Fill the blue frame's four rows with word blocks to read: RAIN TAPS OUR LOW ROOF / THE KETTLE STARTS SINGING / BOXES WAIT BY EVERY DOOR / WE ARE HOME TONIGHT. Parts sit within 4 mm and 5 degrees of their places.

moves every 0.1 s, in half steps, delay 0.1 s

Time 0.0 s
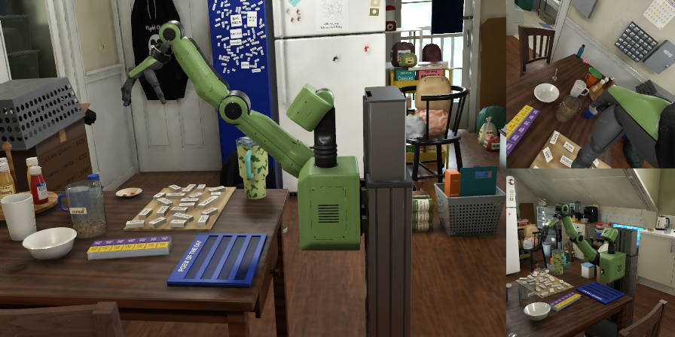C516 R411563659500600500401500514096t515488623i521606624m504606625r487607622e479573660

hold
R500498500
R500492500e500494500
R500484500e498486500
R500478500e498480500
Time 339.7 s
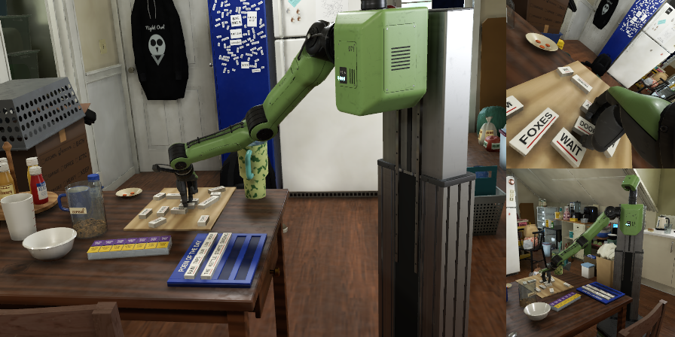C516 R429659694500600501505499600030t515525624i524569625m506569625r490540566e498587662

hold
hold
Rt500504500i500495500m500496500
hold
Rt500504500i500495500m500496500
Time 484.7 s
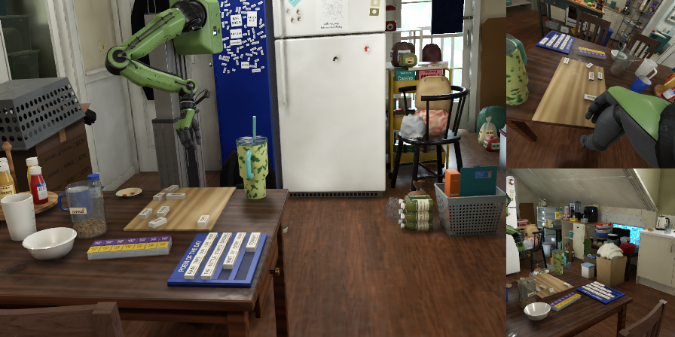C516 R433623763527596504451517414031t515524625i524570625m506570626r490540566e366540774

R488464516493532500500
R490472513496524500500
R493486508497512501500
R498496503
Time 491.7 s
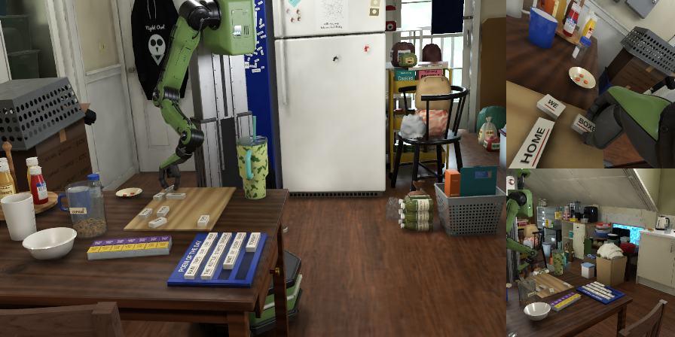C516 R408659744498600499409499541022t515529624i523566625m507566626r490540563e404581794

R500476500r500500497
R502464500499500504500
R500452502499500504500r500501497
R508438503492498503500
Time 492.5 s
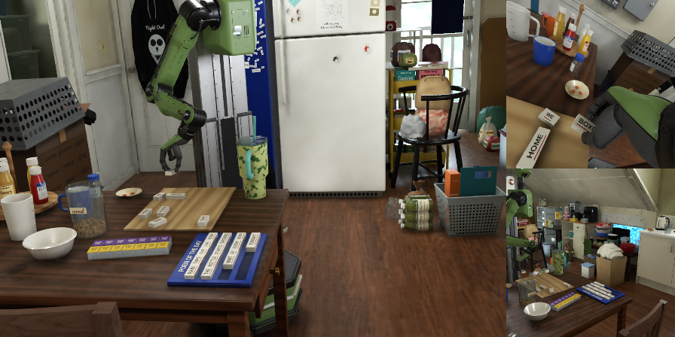C516 R412640744499599488407503536022t515529624i523566626m506565625r490541557e396576800

R553428552478494473500r500501499
R548436548483496474500
R539448539485500478500
R524466527492500485500
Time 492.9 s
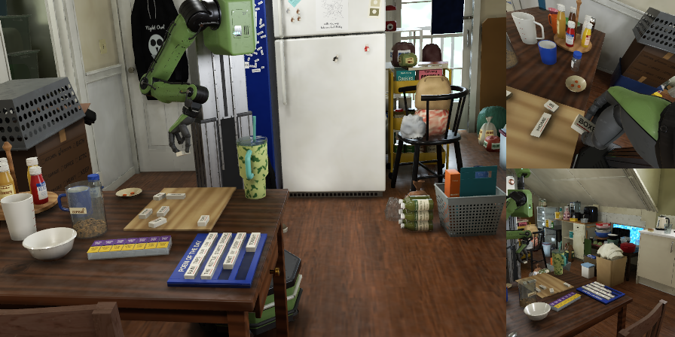C516 R423625753516595473408525530022t515529624i523566626m506565625r490543556e389569812

R512484513
R504496503500500498500
hold
hold
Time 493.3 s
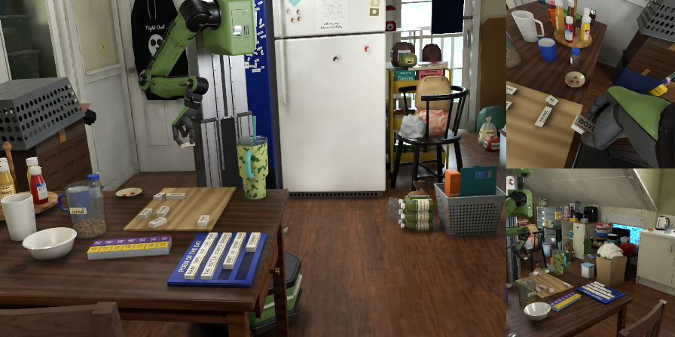C516 R426620757523592469410532529022t515529624i523566626m506565625r490543556e388567816

B498500503
R500500500 B493500513
B486500526
B479499537
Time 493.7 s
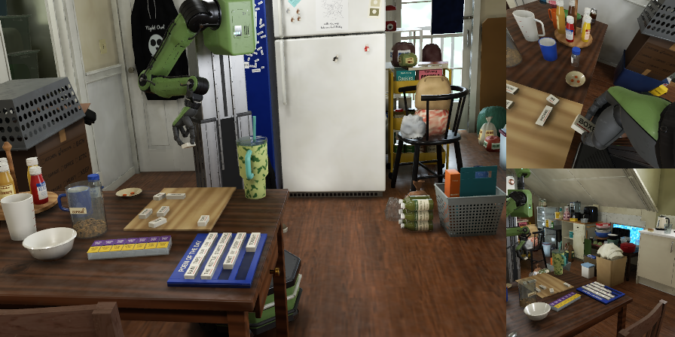C516 R428620756524592470409532526022t515529624i523566626m506565625r490543556e387567814

B473499545
B467499553
R500500500 B463499560
Rt500512497 B461499568
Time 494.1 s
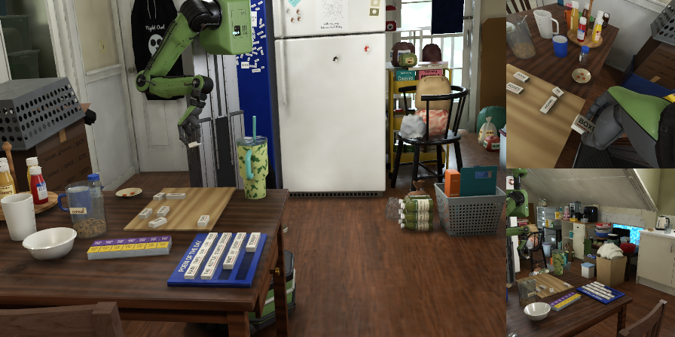C516 R433620760527592473406532514022t515529624i523566626m506565625r490543556e385567812

B461498572
B461498573
B462498570
B465499564
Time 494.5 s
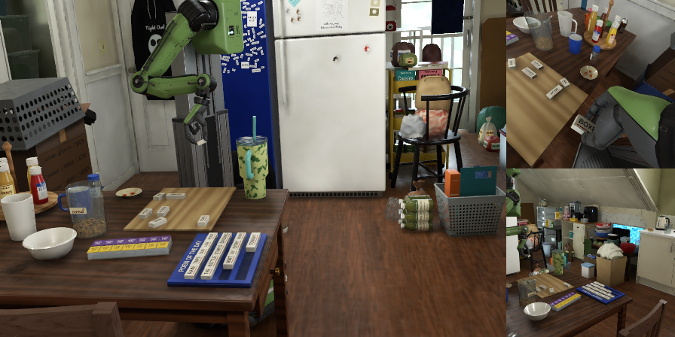C516 R439620767533592480405532493022t515529624i523566625m506565625r490543556e381567808

B470499557
B476500547
B482500536
B489500523
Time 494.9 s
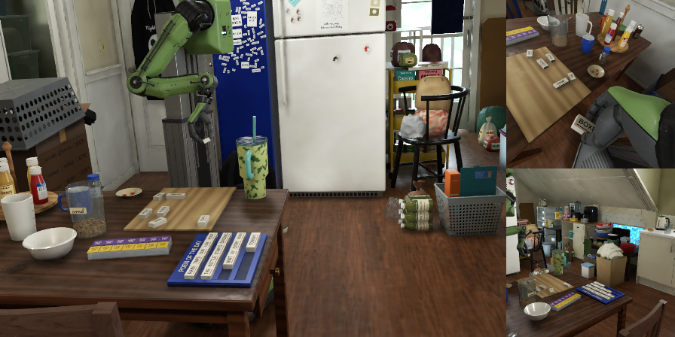C516 R442620773536592485408532477022t515529624i523566625m506565625r490543556e379567804

R500500500 B497501512
B507501509
B519501517
B531501530
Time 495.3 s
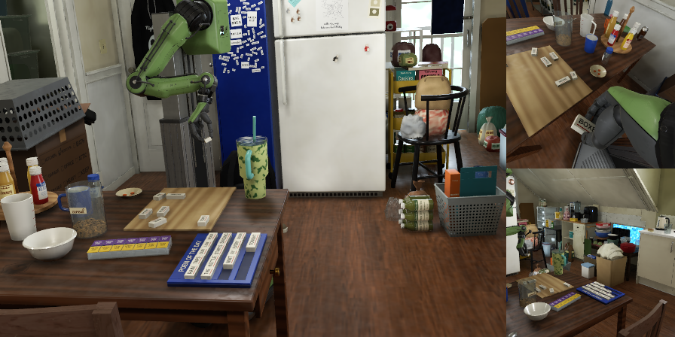C516 R443620775536592487409532474022t515529624i523566625m506565625r490543556e379567802

B543502541
B552503549
R505500499 B560504553
R504500500 B565504556
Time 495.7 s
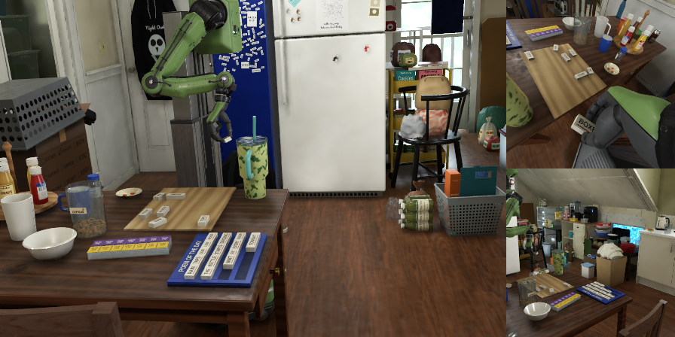C516 R466620769538592490412532465022t515529624i523566625m506565625r490543556e399567791

B569505557
B569505557
B568504554
B563504549
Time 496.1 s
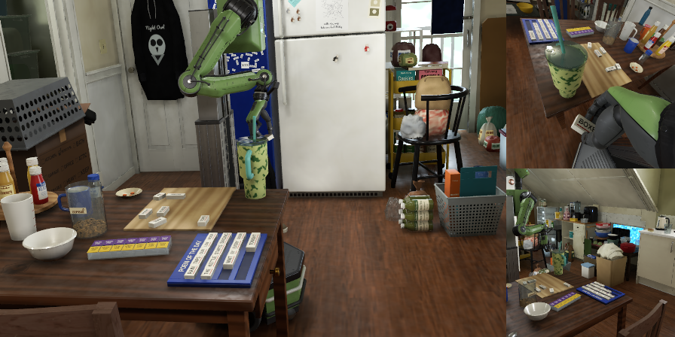C516 R507620766538592497419532451022t515529624i523566625m506565625r490543556e437567776

B556503544
B546503537
B536502527
B524502519
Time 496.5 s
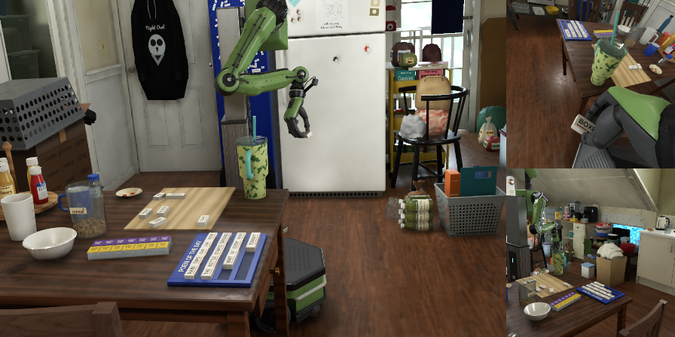C516 R542620768538592502426532440022t515529624i523566625m506565625r490543556e471567769

R494498499 B512501507
B505501499
B506501492
B512501486
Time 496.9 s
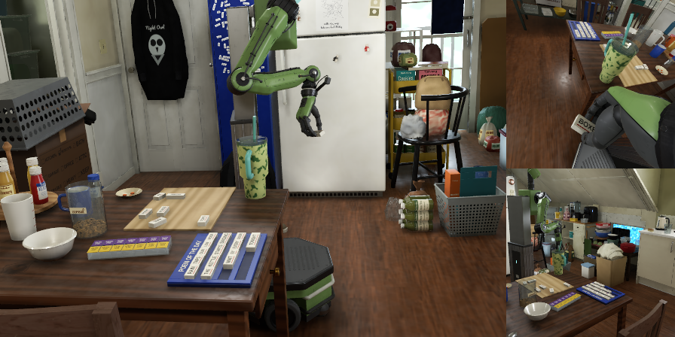C516 R551620769538592503428532438022t515529624i523566625m506565625r490543556e480567768

B520501478
R506502501 B526500469
B532500459
B537499451
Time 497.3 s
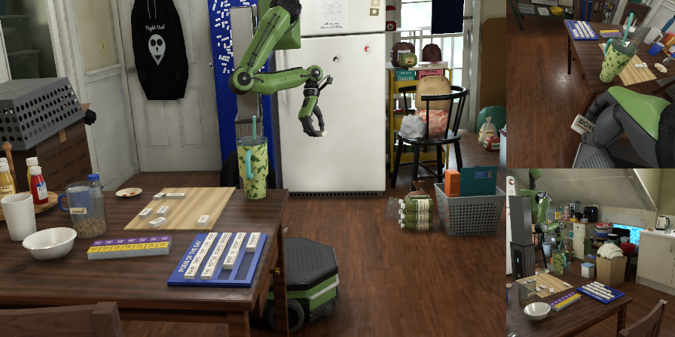C516 R554620767539592501426532441022t515529624i523566625m506565625r490543556e483567769

B543498445
B548498438
B553497433
B557496428
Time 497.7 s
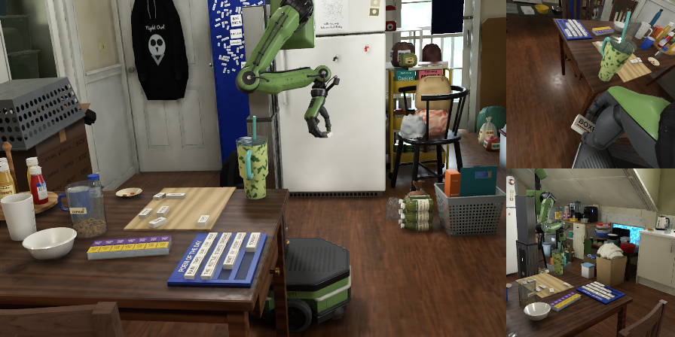C516 R561620760538592495417532454022t515529624i523566625m506565625r490543556e492567772

R498500499 B562495423
B565495421
B569494418
B571493414
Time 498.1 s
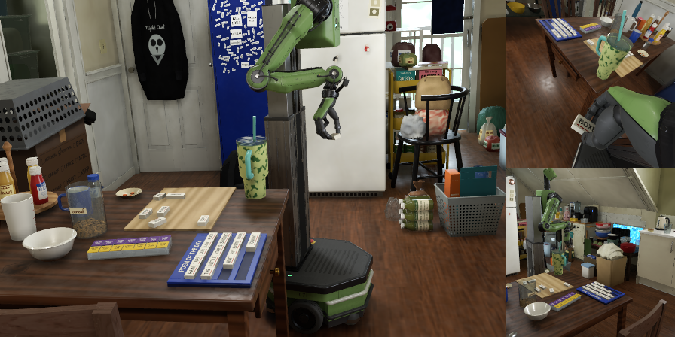C516 R566620750537592488410532469022t515529624i523566625m506565625r490543556e500566775

B574493413
B576492413
B577492413
B579492411
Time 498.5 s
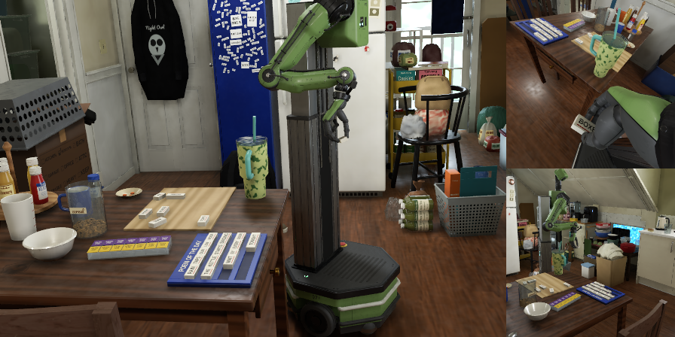C516 R571620736533592480406532492022t515529624i523566625m506565625r490543556e513566775

B579492414
B579492413
B577493415
B576493416
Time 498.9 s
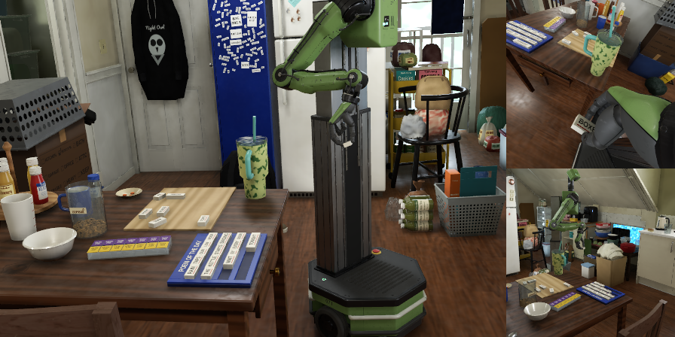C516 R573620719526592472407532517022t515529624i523566625m506565625r490543556e527566772

B575493417
B573493418
B570494423
B567494426
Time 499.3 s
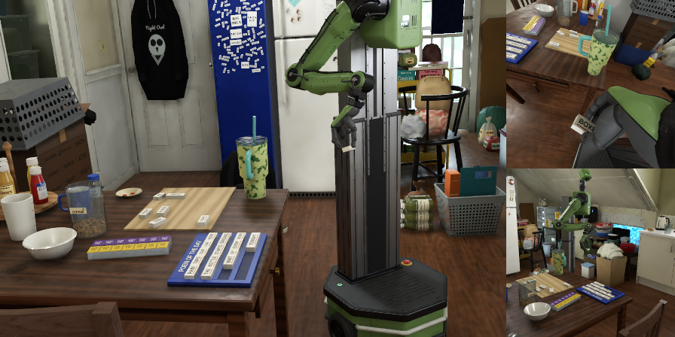C516 R571620702519592466414532539022t515529624i523566625m506565625r490543556e539566766

B564494430
B560495435
B556496441
B551496447
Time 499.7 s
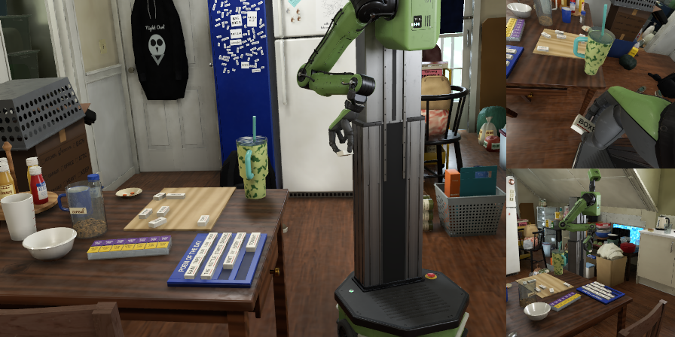C516 R565620690511592463424532557022t515529624i523566625m506565625r490543556e548566758

R500500500 B546497452
B541498460
B536498467
B530499472
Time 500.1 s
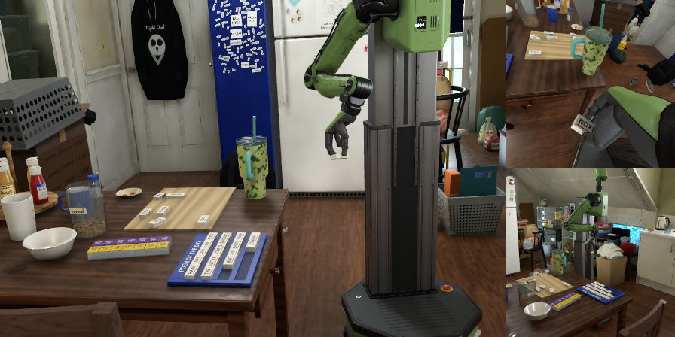C516 R560620681505592462434532568022t515529624i523566625m506565625r490543556e554567751

R500498500t500511497i499494498m500492497 B524499479
B518499486
B512499490
B506500496
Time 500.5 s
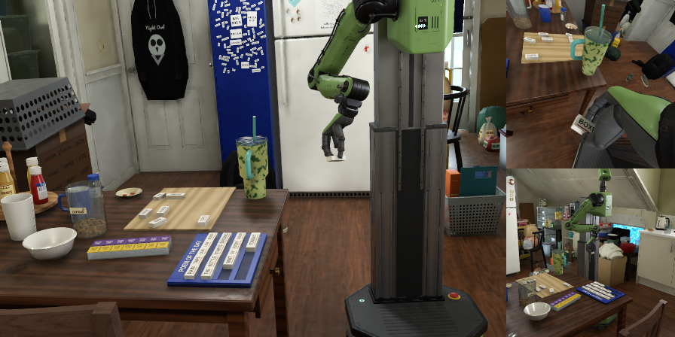C516 R556620676502592462440532573022t515528624i523565625m506565625r490543556e556567747

hold
hold
hold
hold
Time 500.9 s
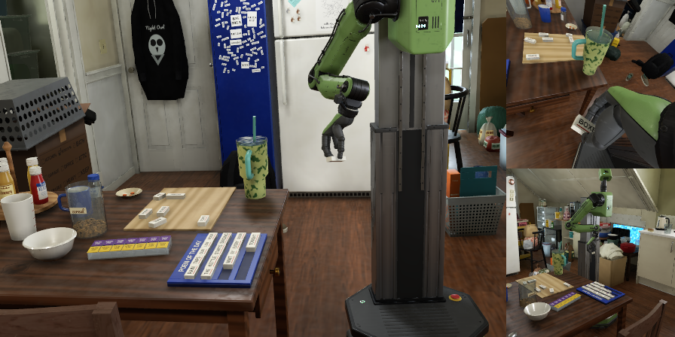C516 R556620674502592462440532574022t515528624i523565625m506564625r490543556e556567745

hold
hold
hold
hold
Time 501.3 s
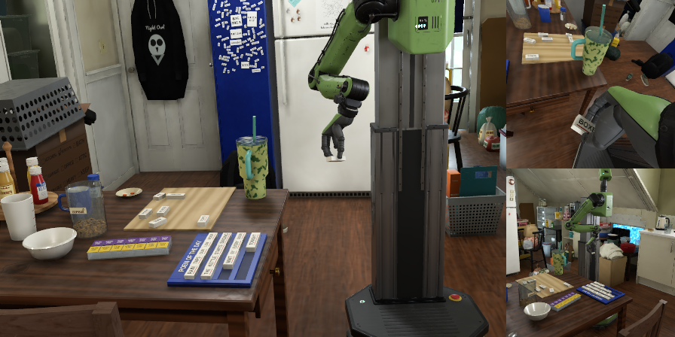C516 R556620675502592462440532574022t515528624i523565625m506564625r490543556e556567745

B501500500
B507500501
B518500502
B530500505
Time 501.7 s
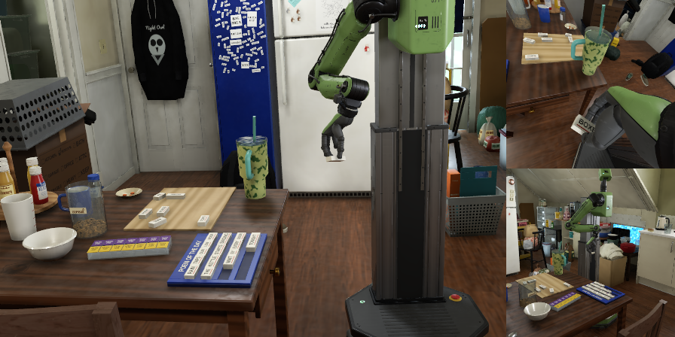C516 R556620675502592461441532574022t515528624i523565625m506564625r490543556e557567745

B541501509
B550501511
B559501509
B565501508
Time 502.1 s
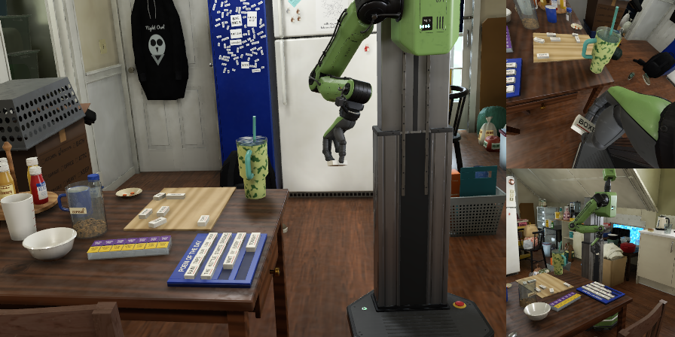C516 R555620659502592461440532574022t515528624i523565625m506564625r490543556e556567729

B569502509
B570502508
B570502506
B569501504
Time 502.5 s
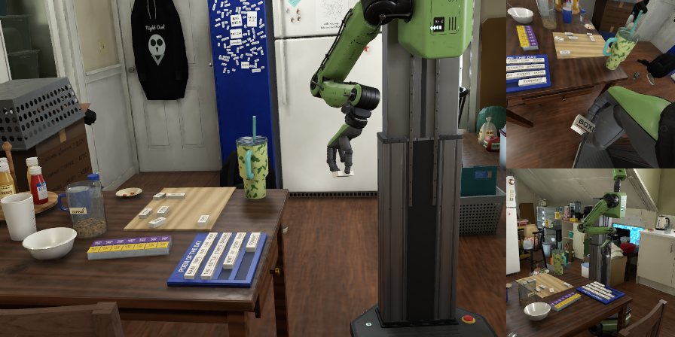C516 R555620629503592462439532572022t515528624i523565625m506564625r490543556e554567700

B565501504
B558501503
B550501503
B541501502
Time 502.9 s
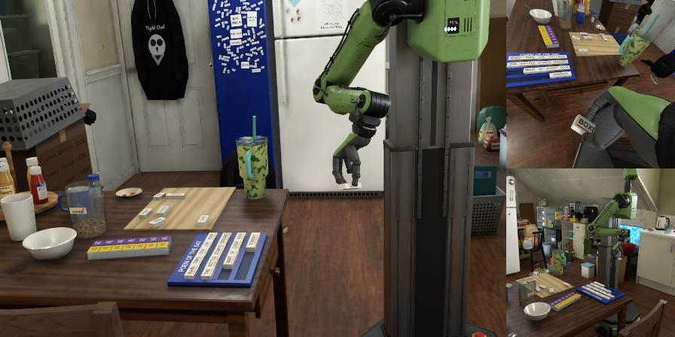C516 R555620601503592462438532572022t515528624i523565625m506564625r490543556e554567672

B531501501
B519501500
hold
hold
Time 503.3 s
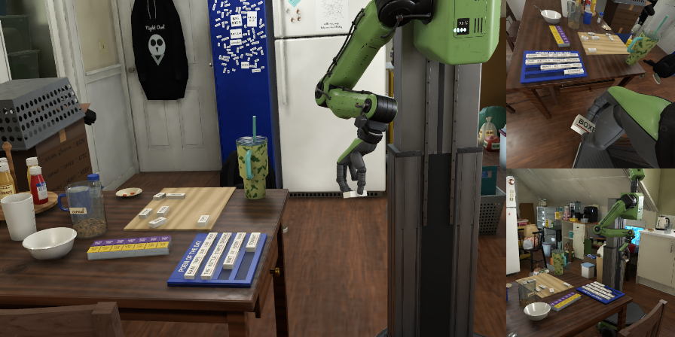C516 R556620587503592462437532571022t515528624i523565625m506564625r490543556e553567658

hold
hold
hold
R498502494 B500500500
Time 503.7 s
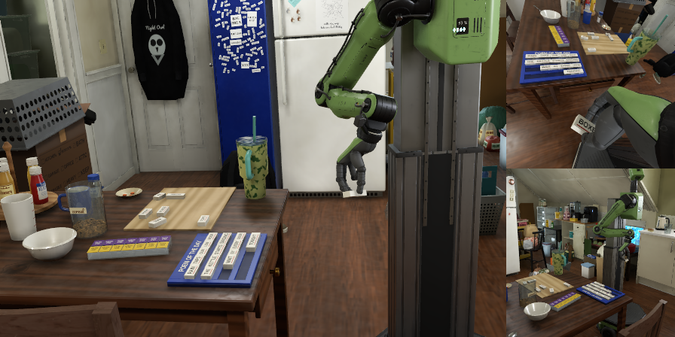C516 R556620588503592462438532571022t515528624i523565625m506564625r490543556e553567658

R484514490502492503500
R468530482505484506500
R447546468507474509500
R430554456509470511500
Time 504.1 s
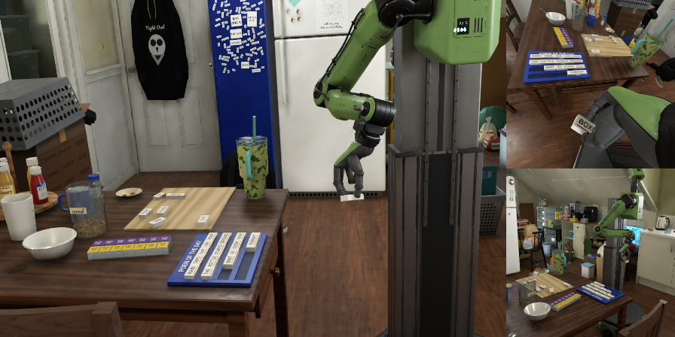C516 R552623586503593463433529568022t515528624i523565625m506564625r490543556e551567657

R419554452510468513500
R414550453513470513500
R411544458513472513500
R408538461513474513500
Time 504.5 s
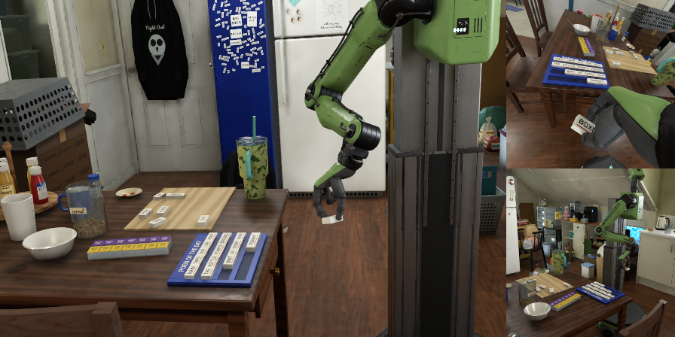C516 R537634577503596471418519554022t515528624i523565625m506564625r490543556e544568648

R405532463511474514500
R402528466513476513500
R398524468513478513500
R398520471513480513500
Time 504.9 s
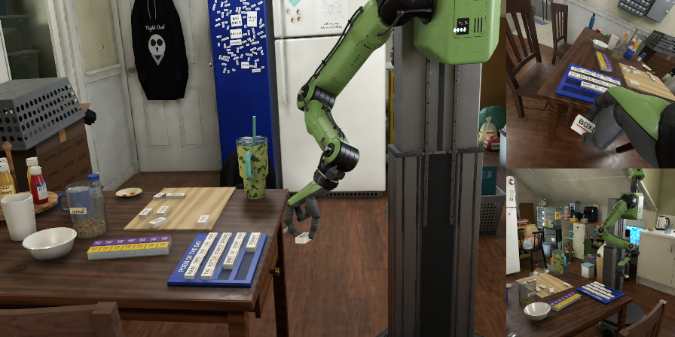C516 R515643569498598482407505538022t515528624i523565625m506564625r490543556e537567636

R396514475511480511500
R394510479511482511500
R392506483513484510500
R392506486513484510500
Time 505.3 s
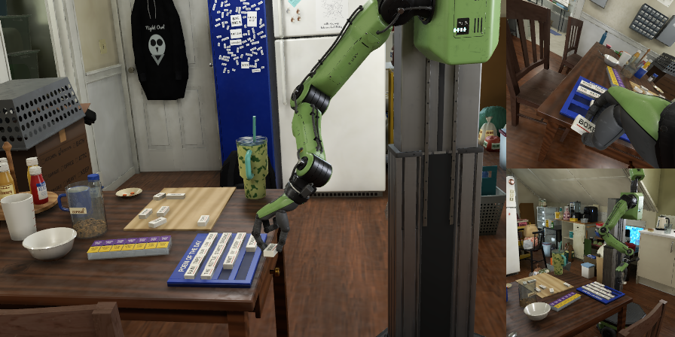C516 R496646564493599489403496526022t515528624i523565625m506564625r490543556e533566629

R394508492513484507500
R401512497512486506500t500513497i500495499m500492496
R424518501510490503500
R451522503507494499500
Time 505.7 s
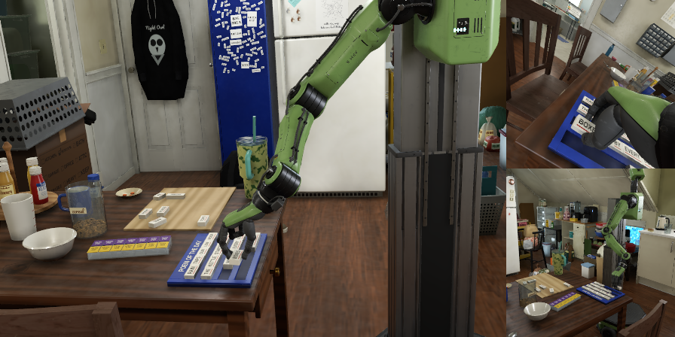C516 R475649562489599497402489514022t515528624i523565625m506564625r490543556e530565619

R480522503503496498500
R494518502500498497500
R501510502
hold
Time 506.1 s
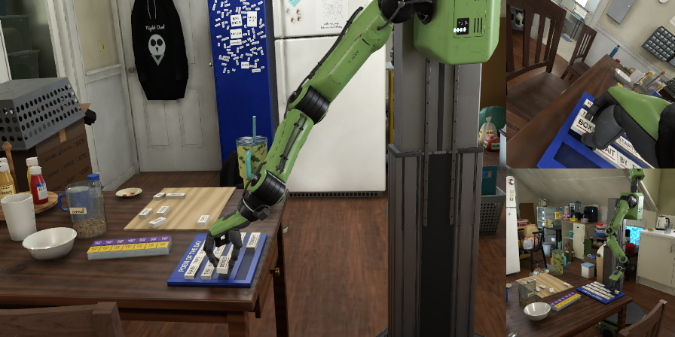C516 R468653563490600500401490511022t515528625i523564625m506564624r490543556e531567613

hold
hold
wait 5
R500506503497506500500
R498514504496512498500
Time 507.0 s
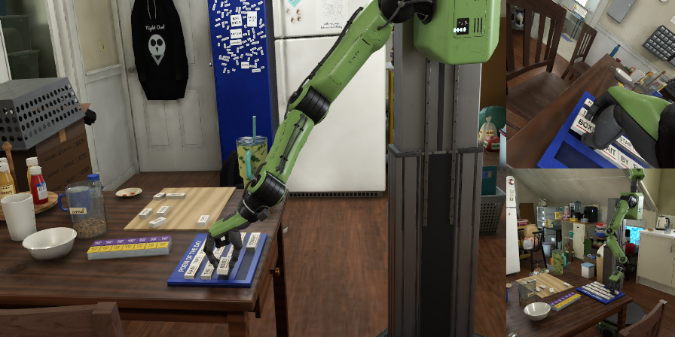C516 R469654563491600500401491511022t515528625i523564625m506564624r490543556e531567613

R500516503498512497500
R500510500
R501506502
R502502506t501514497m500493498
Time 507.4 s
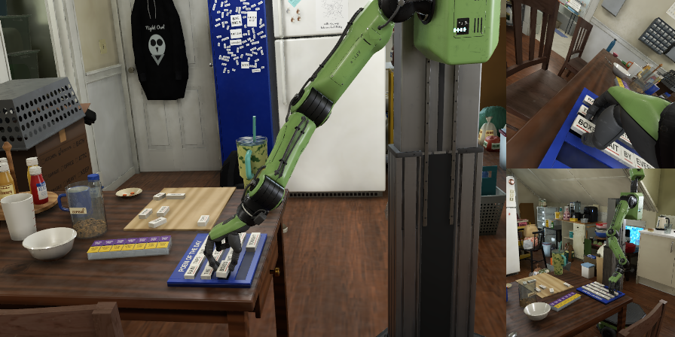C516 R468656563492600499402492517022t515528625i523564625m506564624r490543556e532568610

hold
R502500506
R500502503
R500506503
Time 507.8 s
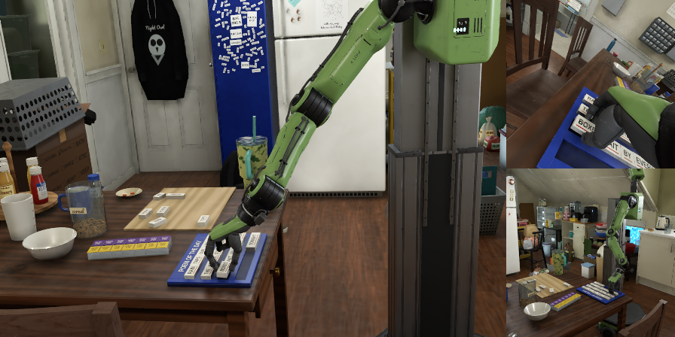C516 R469657564492600499402492517022t515528625i524565625m507565625r490543556e532568610

hold
R501504502500500500500
hold
R501502502
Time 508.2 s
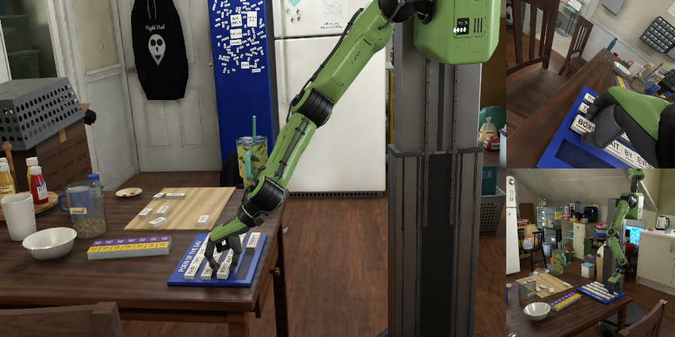C516 R468658564492600498402493517022t515528625i524565625m507565625r490543556e533568610

R503502500500500500500
hold
R503502500
hold
R503502500500500500500
hold
R500502500t502513496
hold
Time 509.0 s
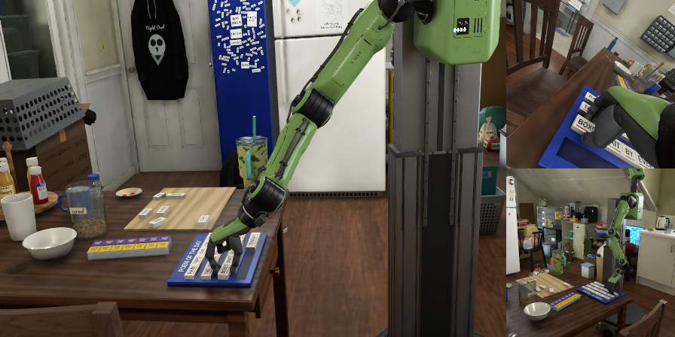C516 R469658564493600498402493517021t515528625i524565625m507565625r490543556e533569610

hold
hold
Rt501509498i499496499m499494498
Rt500503499i500499499m500498499
Rt500499500i500501500m500501500
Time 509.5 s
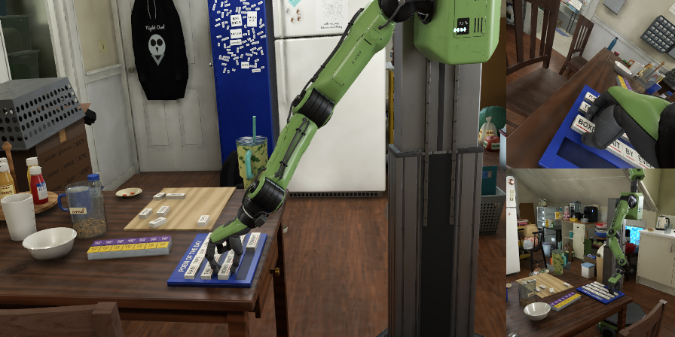C516 R469658564493600498402493517022t515528624i524565625m506565625r490543556e533569609

Rt500498500i500502500m500502500
Rt500496500i500503500m500503500
hold
Rm500502500
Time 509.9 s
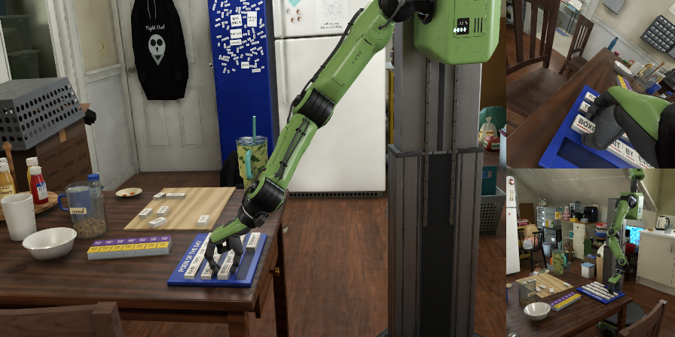C516 R469658564493600498402493517025t515528624i524568625m507567625r490543556e533569609

Rt500496501
Rt500495501m500502500
Rt500495501
Rt500494501
hold
Rt500494501
R500500500m501502501
R500496500t500494501
R500490500500500503500
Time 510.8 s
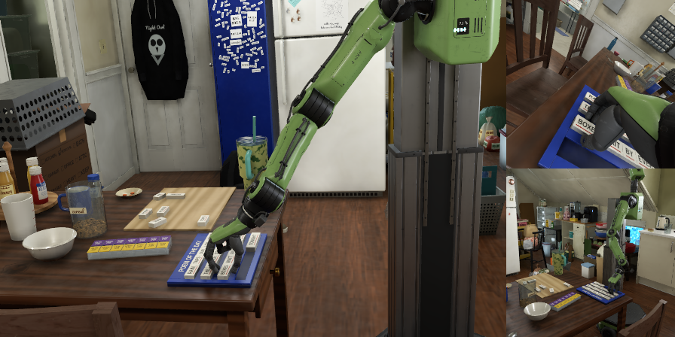C516 R469658564493600498402493517030t515524624i524569625m507569625r490543556e533569609

R500478500501500504500
R500466500501500507500t500501499m499499499r500499503
R502456499501500507500t500504499r500499505
R507450499500500510500m499499500r500499505
